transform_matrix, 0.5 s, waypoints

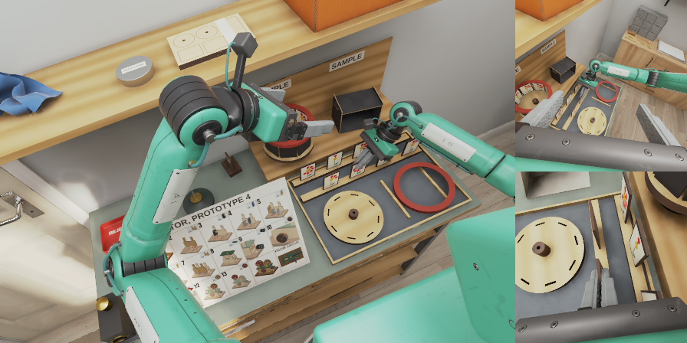R 588 -223 86, -2 60 -80, 100 4 0, 3. L 471 24 554, 20 -81 -56, -95 -30 9, 110. Base. Camera 112 181 958, 56 -10 -82, -35 -93 -13
right matrix: -0.028 0.999 -0.021 0.588 0.798 0.035 0.602 -0.223 0.602 0.000 -0.798 0.086; gripper: 0.003
left matrix: 0.242 -0.948 0.205 0.471 -0.509 -0.304 -0.805 0.024 0.826 0.091 -0.557 0.554; gripper: 0.110
base: 0.000 0.000 0.000

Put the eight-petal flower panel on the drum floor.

right matrix: -0.048 0.998 -0.036 0.569 0.796 0.060 0.602 -0.177 0.603 0.000 -0.798 0.113; gripper: 0.000
left matrix: 0.242 -0.948 0.205 0.471 -0.509 -0.304 -0.805 0.023 0.826 0.090 -0.557 0.555
